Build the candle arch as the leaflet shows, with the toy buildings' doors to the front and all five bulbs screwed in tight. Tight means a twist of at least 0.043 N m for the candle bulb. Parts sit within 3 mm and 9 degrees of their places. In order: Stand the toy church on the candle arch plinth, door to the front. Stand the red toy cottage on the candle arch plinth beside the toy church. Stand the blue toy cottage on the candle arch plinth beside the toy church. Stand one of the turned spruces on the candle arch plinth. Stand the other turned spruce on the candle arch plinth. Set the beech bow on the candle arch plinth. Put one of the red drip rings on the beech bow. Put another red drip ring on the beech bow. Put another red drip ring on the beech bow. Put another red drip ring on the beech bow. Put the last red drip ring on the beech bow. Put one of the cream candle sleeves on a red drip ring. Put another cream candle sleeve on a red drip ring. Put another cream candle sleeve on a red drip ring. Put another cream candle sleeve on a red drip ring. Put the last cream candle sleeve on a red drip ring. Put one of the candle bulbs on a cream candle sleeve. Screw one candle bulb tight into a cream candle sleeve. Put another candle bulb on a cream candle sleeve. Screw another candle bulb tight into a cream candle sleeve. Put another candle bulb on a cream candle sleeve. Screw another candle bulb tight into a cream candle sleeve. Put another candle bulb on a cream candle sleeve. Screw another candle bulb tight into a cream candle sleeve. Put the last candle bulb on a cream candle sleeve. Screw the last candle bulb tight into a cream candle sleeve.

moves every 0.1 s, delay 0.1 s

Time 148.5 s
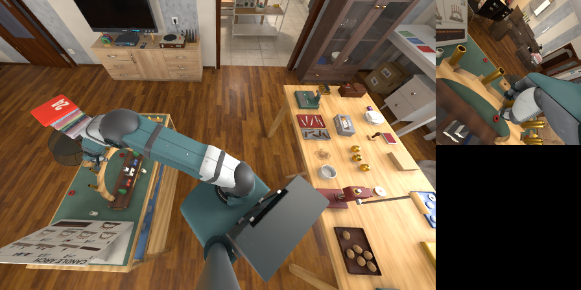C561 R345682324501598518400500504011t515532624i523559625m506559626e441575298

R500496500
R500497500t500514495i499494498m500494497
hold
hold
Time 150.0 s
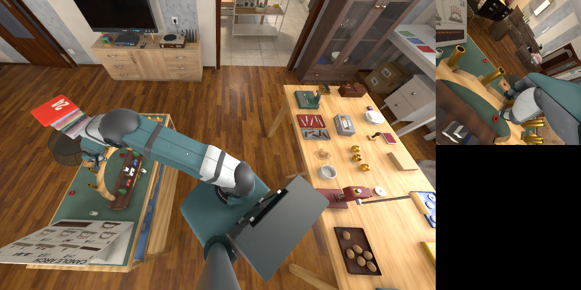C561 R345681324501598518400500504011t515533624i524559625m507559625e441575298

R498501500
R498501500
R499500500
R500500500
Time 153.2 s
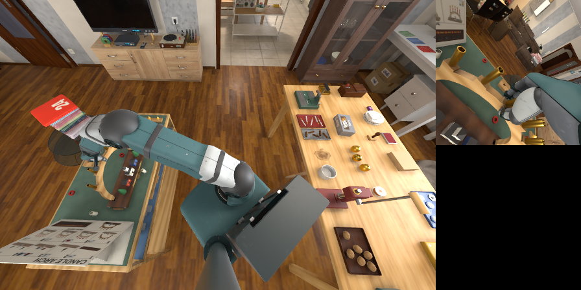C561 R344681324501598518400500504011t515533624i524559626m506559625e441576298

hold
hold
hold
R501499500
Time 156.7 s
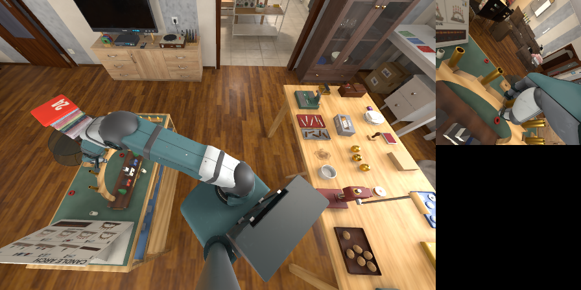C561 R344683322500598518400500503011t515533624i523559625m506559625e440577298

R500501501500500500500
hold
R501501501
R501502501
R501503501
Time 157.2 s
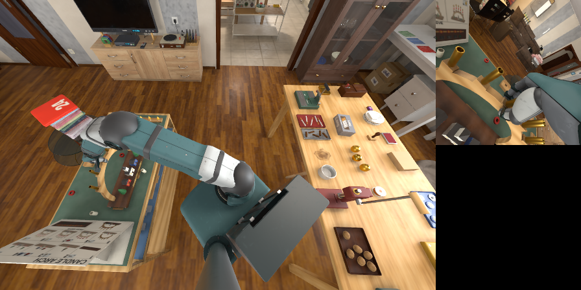C561 R344683323500598518400500503011t515533624i523558625m507559625e440577298

R501504502
R500505503
R500499500
hold
hold
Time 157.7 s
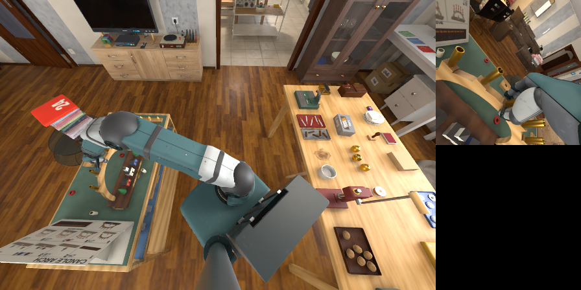C561 R344683323500598518400500503011t515532624i523558625m507559625e440577298

hold
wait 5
R501499500
hold
hold
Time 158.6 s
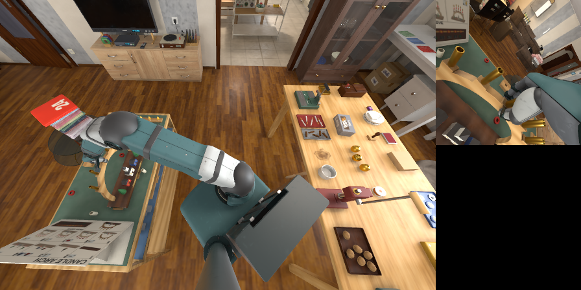C561 R344683323500598518400500503011t515532624i523558625m507559625e440577298

hold
R501499500
R501499500499501500500
R501499500
R501499500
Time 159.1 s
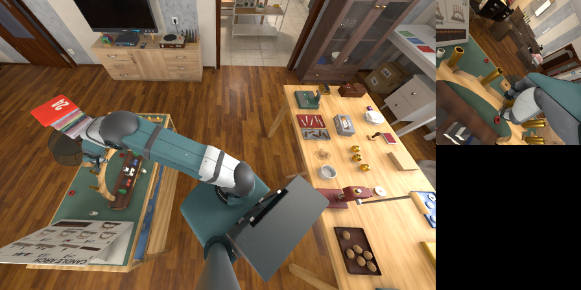C561 R345683323501598518400500504011t515532624i523558625m507559625e440577298

R501500500
R501500501
R500501501
R500501502
R500502502500500500500
R501503502
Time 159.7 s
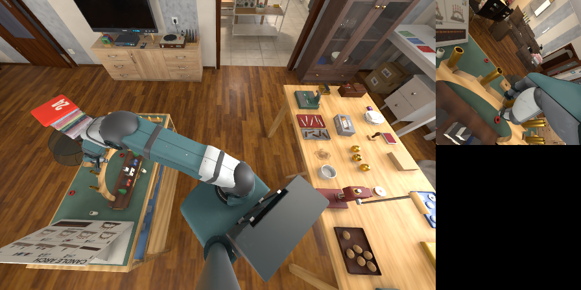C561 R344683323500598518400500504011t515532624i523558625m507559625e440577298

R500499500
hold
hold
hold
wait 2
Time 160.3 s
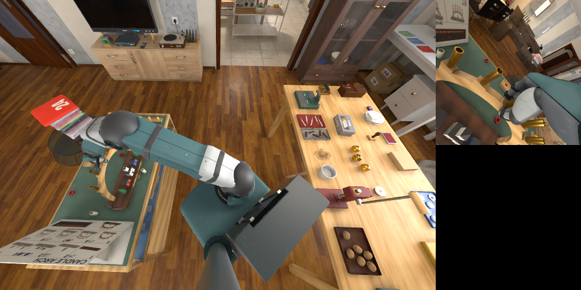C561 R345683323501598518400500504011t515532624i523558625m507559625e440577298

R501499501
hold
R501499500
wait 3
R501499500
R501499500499501500500
hold
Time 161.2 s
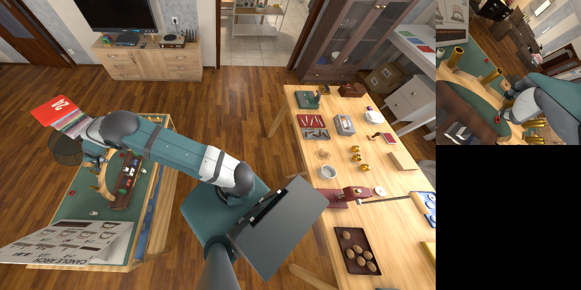C561 R345683323501598518400500504011t515532624i523558625m507559625e441576298

R501499500
hold
R501500500
R501500501
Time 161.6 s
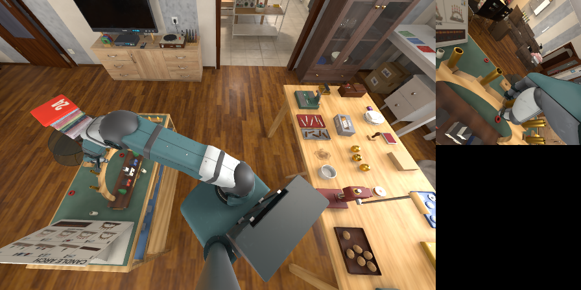C561 R345683323501599517400500505011t515532624i523558625m507559625e441576298

R501501501
hold
R500500501i499494498
R500501501
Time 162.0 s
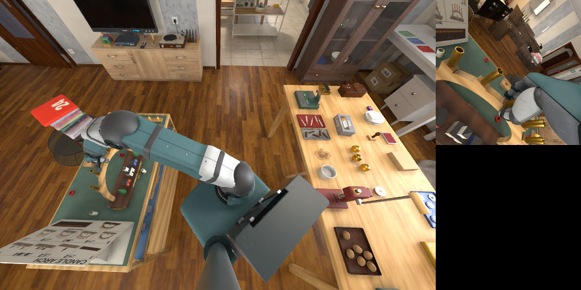C561 R345684323501599517400500505011t515532624i523558625m507559625e441576298

R500502501
R500502501
R501502502500500500500
R501503502
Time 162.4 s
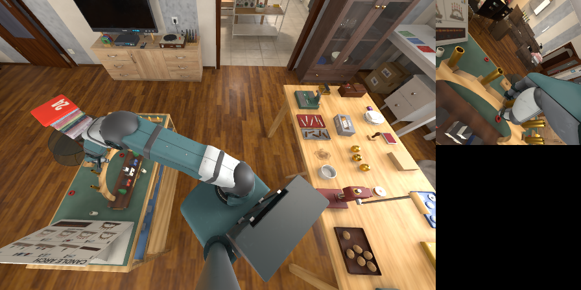C561 R345685323501599517400500505011t515532624i523558625m507559625e440577298

R501503502
R500503501
R500502501
R501501501
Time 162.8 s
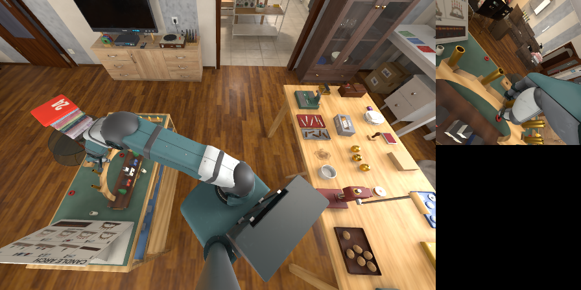C561 R345686324501598517400500505011t515532624i523558625m507559625e440578299

R501501501
hold
R500500501500500500500
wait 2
R500501501t500508498i500496499m500496499
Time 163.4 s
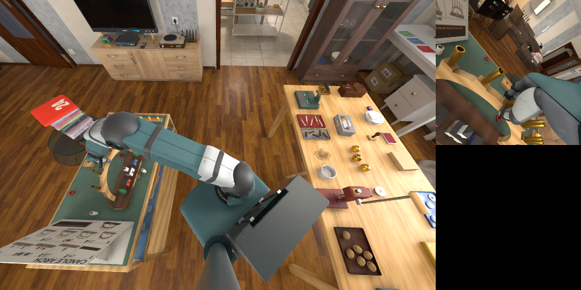C561 R345687324501598517400500505011t515532624i523559625m507559625e440579299

Rt500501500i500499500m500499500
Rt500498500i500502500m500502500
R501501501t500496500i499504500m500504500
Rt500494500i500508500m500508500
Rm500507500
Rt500498500
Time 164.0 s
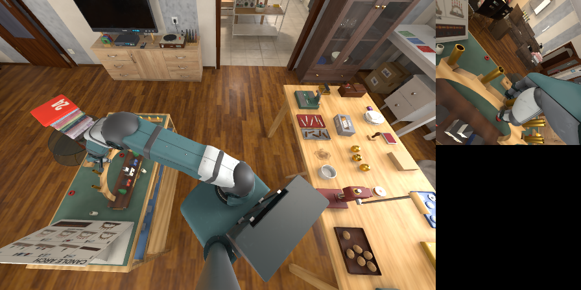C561 R345687324501598517400500505020t515528624i523563625m507563625e440579299

hold
hold
hold
R500487500t500496500i501505500m500504500
R500473500t500494500i501507500m500506500
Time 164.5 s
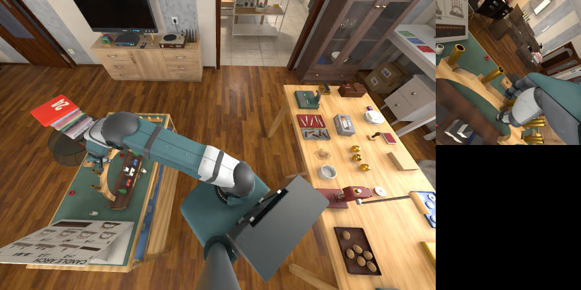C561 R345687324501598517400500505027t515526624i523567626m507568625e440579299

R500462500
R501461500
R501465500
R503471500
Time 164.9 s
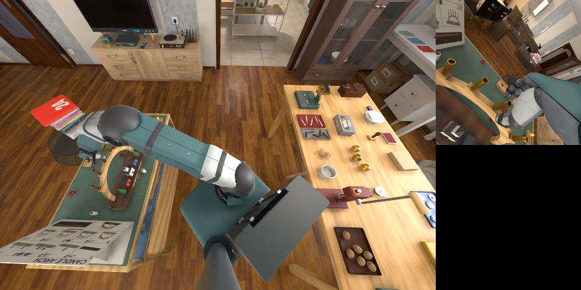C561 R345674324501598518400500505038t515520624i524574626m507574625e443571298

R508479498
R514486496
R521493494
R525497494
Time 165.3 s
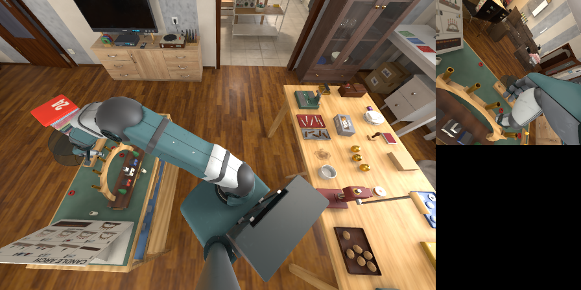C561 R348665323501598517400500505039t515520624i524574626m507574625e448564296

R523502494
R520508495
R518519495
R518530495
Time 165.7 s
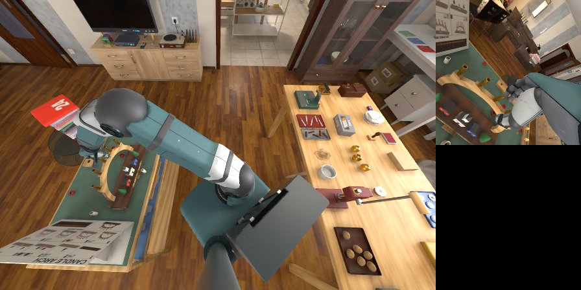C561 R357665321500598518400499505039t515520624i524574626m507574625e452558295

R518539495
R517542496
R515539497
R513533497
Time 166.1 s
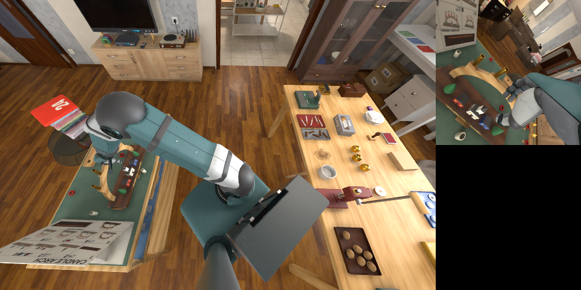C561 R365680319501598517400500505039t515520624i524574626m507574625e450561296

R510525497
R507518498
R504510499
hold
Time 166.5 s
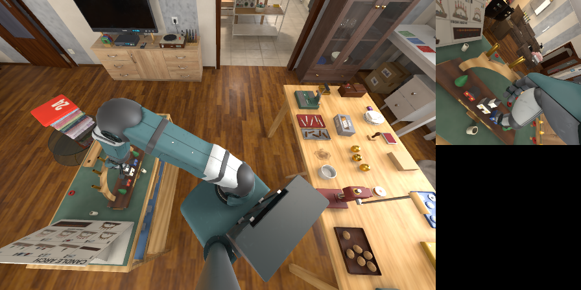C561 R369691318501598517400500505039t515520624i524574626m507574625e446566297

hold
hold
B500500497
B500500486
B500500470
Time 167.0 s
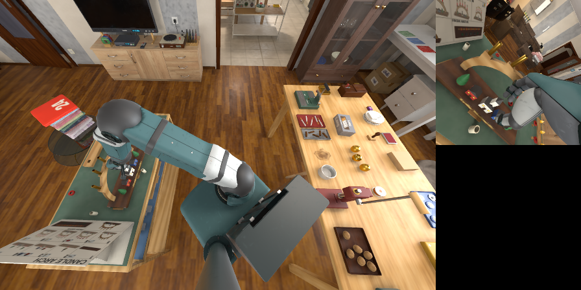C561 R369692318501598517400500505039t515520624i524574626m507574625e446567297

R500500502 B500500454
B500500441
R501500501 B500500432
B500500427
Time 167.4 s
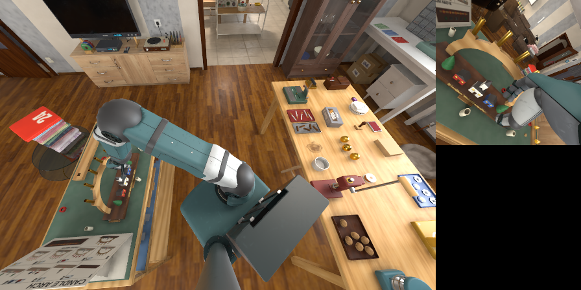C561 R369692318501598518400500505039t515520624i524574626m507574625e446567297

R501499501 B500500425
B500500427
B500500432
B500500442
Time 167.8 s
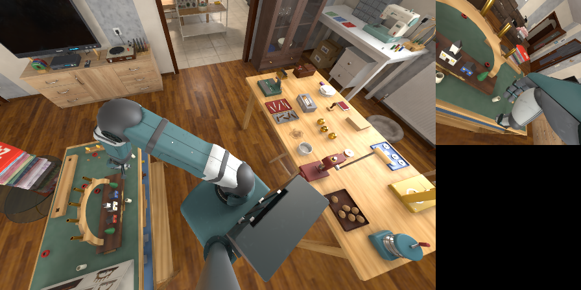C561 R370692318501598518400500505039t515520624i524574626m507574625e446567297

R500500499 B500500455
B500500471
R500500499 B500500486
R500500499 B503500497
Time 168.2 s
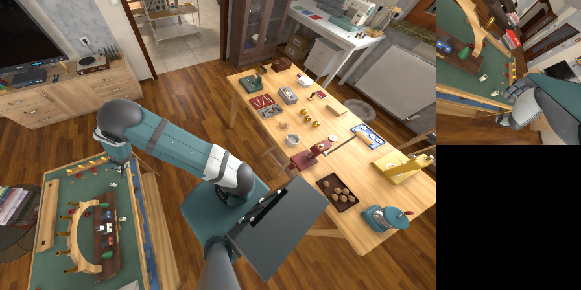C561 R369692318501598517400500505039t515520624i524574626m507574625e446567297

R500500499 B508500501
B514500501
B520500501
B527500501
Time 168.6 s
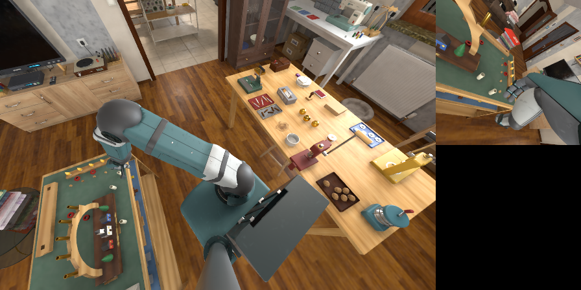C561 R369692318501598518400500505039t515520624i524574626m507574625e446567297

B533500500
B538500500
B544500500
B549500500
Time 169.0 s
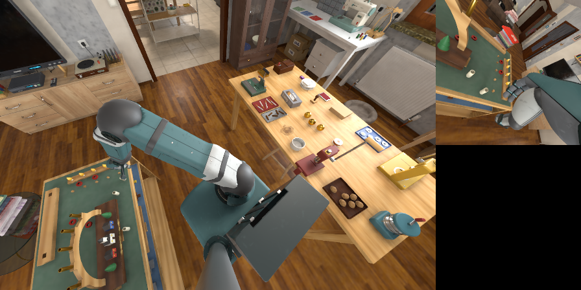C561 R369692318501598518400500505039t515520624i524574626m507574625e446567297

B554500500
B558500500
B563500500
B566500500
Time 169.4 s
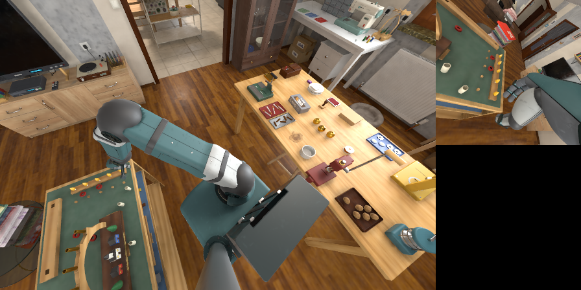C561 R369692318501598518400500505039t515520624i524574626m507574625e446567297

B569500500
B572500500
B574500500
B576500500
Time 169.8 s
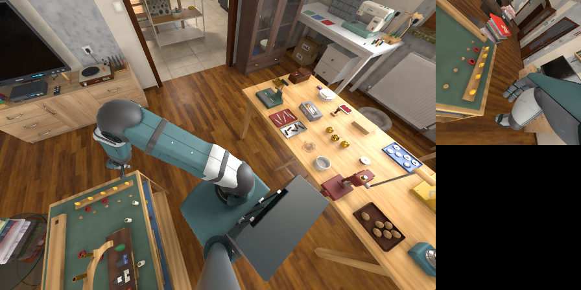C561 R369692318501598518400500505039t515520624i524574626m507574625e446567297

B577500500
B578500500
B578500500
B578500500
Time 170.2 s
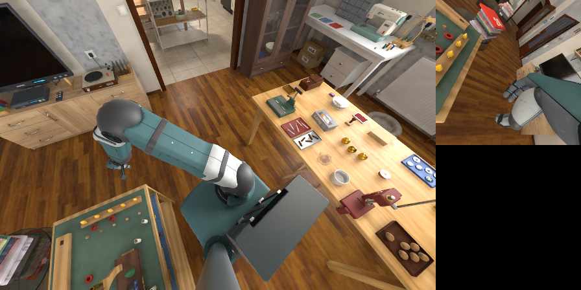C561 R369692318501598517400500505039t515520624i524574626m507574625e446567297

B577500500
B576500500
B574500500
B571500500
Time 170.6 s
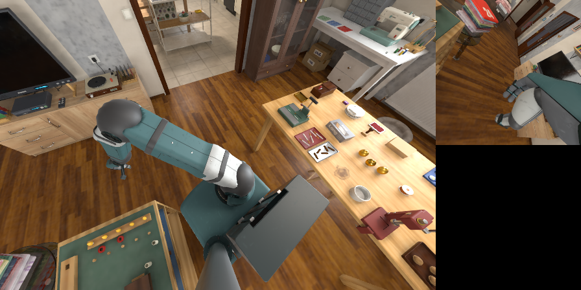C561 R369692318501598517400500505039t515520624i524574626m507574625e446567297

B568500500
B565500500
B562500500
B557500500
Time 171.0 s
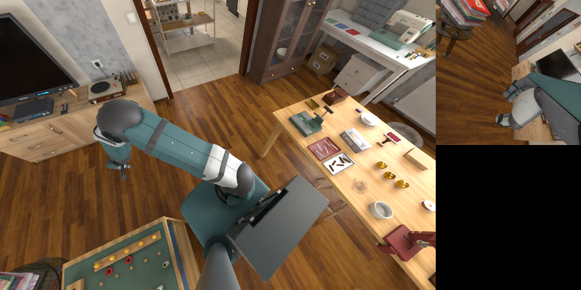C561 R369692318501598517400500505039t515520624i524574626m507574625e446567297

B553500500
B548500500
B543500500
B537500500
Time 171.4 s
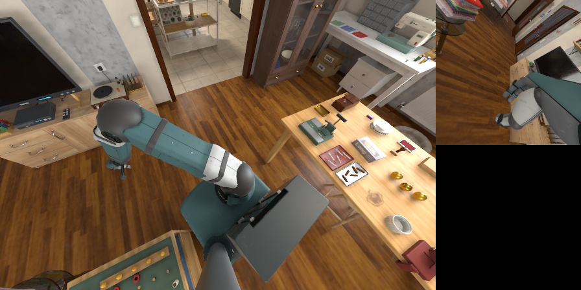C561 R369692318501598517400500505039t515520624i524574626m507574625e446567297

B531500500
B525500500
B519500500
B512500500
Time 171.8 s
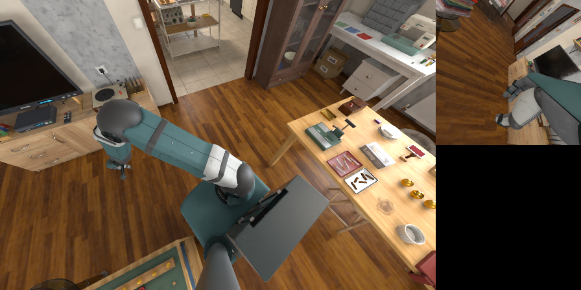C561 R370692318501598517400500505039t515520624i524574626m507574625e446567297

B506500500
B502500503
B500500509
B499500517
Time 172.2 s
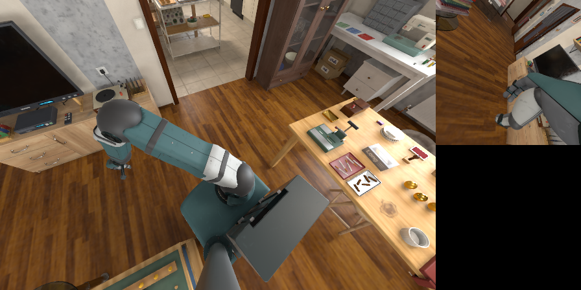C561 R369692318501598517400500505039t515520624i524574626m507574625e446567297

B500500526
R500500499 B500500534
B500500542
B500500548
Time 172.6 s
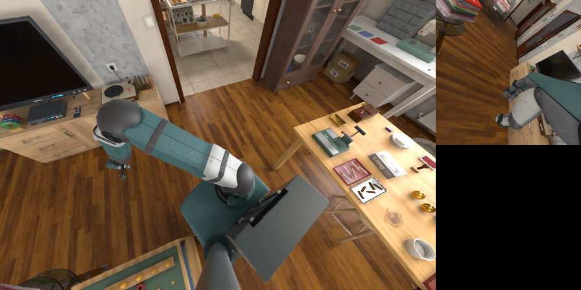C561 R369692318501598517400500505039t515520624i524574626m507574625e446567297

R500499499 B500500555
B500500561
B500500568
B500500573
